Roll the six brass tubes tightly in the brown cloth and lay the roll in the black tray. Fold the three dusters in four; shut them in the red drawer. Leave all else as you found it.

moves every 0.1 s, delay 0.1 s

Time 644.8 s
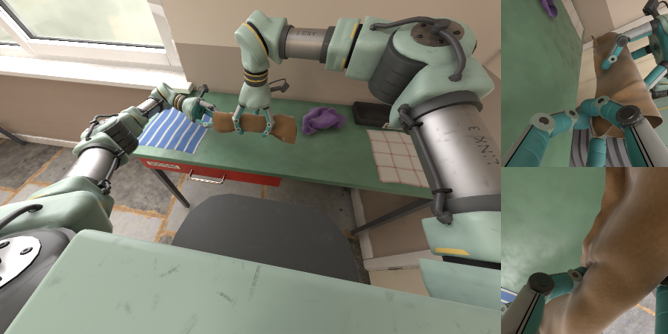C557 R502597353500600500483500401048t500499644i535530646m462530647e560532313 L473604367590516460518402502008t500512645i499493641m484505645e409581321 E510556

Lt500538504i488512494m520504493
Lt500526504i467522480m538520480
Lt500534498i500500501m501503501
Lt500506496i513492505m488495505
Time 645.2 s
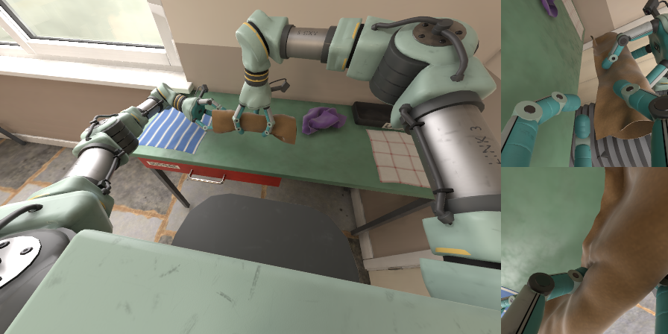C557 R502597353499600500484500401047t500499644i535530646m462530647e560532313 L472604367590516460518402502027t500551651i505498642m493494642e409581321 E510556

Lt500493496
hold
Lt500488499
Lt500489499
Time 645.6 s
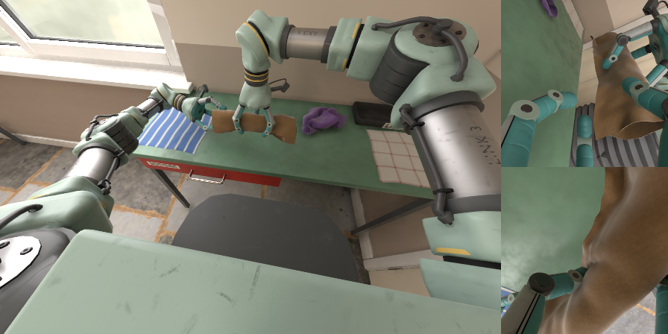C557 R502597353499600500484500401047t500499644i535530646m462530647e560532313 L472604367590516460518402503045t500552647i517491646m482490647e409581321 E510556

Lt500488500
Lt500488500
Lt500488500
Lt500488500
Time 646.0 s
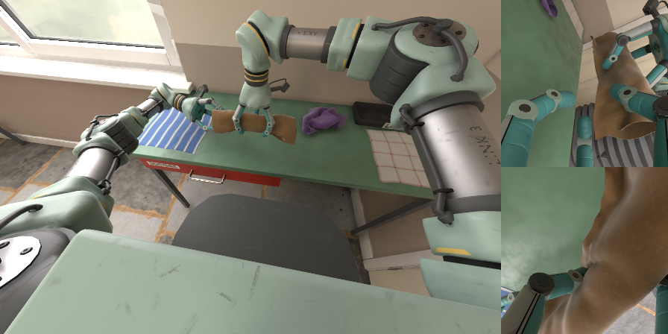C557 R502597353499600500484500401047t500499644i535530646m462530647e560532313 L472604367590516460518402503037t500538647i518490647m481489647e409581321 E510556

Lt500488500
Lt500493498i491505496m509505496
Lt500500499i501499500m500500499
Lt500497499i497501499m503502499
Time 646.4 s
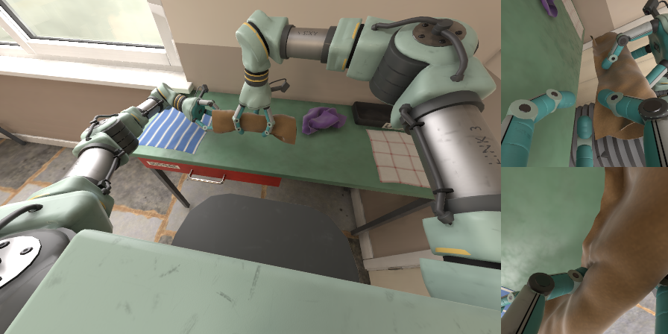C557 R502597353499600500484500401047t500499644i535530646m462530647e560532313 L472604367590516460518402503027t500525646i517491646m483490646e409581321 E510556

Lt500487495i488507493m512507493
Lt500476490i476514484m524514484
Lt500503502i505497502m495497502
Lt500508505
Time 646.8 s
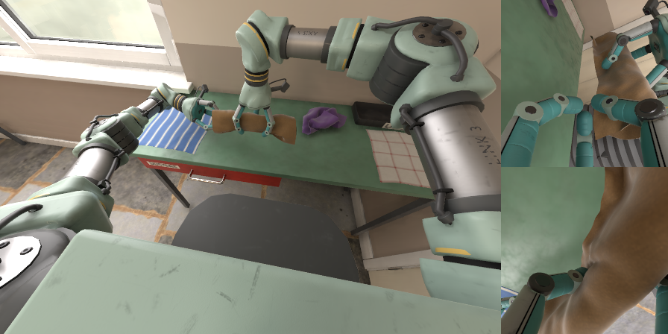C557 R502597353499600500484500401047t500499644i535530646m462530647e560532313 L472604367590516460518402503001t500513641i506497640m494497640e409581321 E510556

hold
Lt500503502
hold
hold
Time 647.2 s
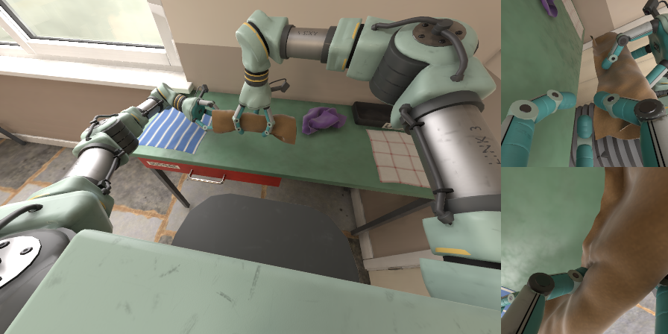C557 R502597353499600500484500401047t500499644i535530646m462530647e560532313 L472604367590516460518402503025t500521647i517490646m482490646e409581321 E510556

hold
hold
hold
L502497496
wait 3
L497498499
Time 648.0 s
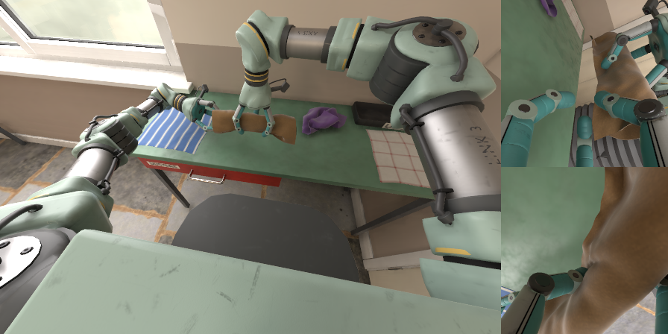C557 R502597353499600500484500401047t500499643i535530646m462530647e560532313 L473604367590516460518402502026t500521647i518490646m482490646e408581321 E510556

L491499501
L483499504
L478500505
L476499506498499500500
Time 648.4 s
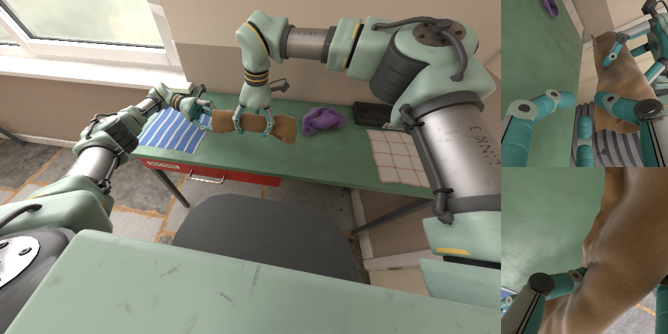C557 R502597353499600500484500401047t500499643i535530646m462530647e560532313 L469604368590516460518402503026t500521647i518490646m482490646e409580322 E510556

L477498505496498501500
L480497502493497503500
L482496500490496505500
L486496496486494507500
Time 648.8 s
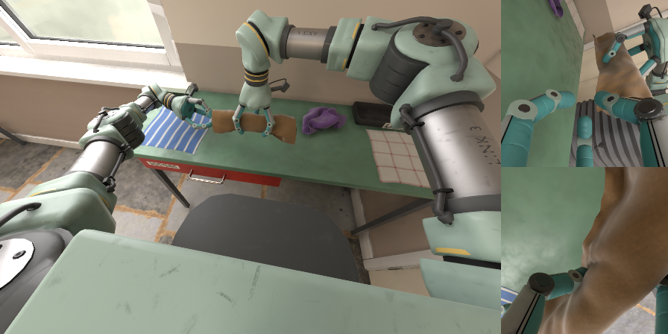C557 R502597353499600500484500401047t500499643i535530646m462530647e560532313 L462604371591515462519402508026t500521647i518490646m482490646e414577325 E510556

L489496495482493508500
L491495493480491508500
L492495493479491509500
L492495493479490509500
